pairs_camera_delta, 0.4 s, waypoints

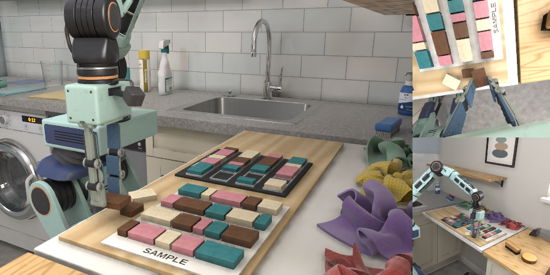R -170 87 676, 1 97 25, -37 24 -90, 35. Base. Camera 325, 0 -96 -26

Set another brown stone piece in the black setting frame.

position x=+70 y=-26 z=+55 rotation rx=-0.1 ry=-27.9 rz=-7.3 grip=-5 | base forward=+0 left=+0 turn_left=+0.0
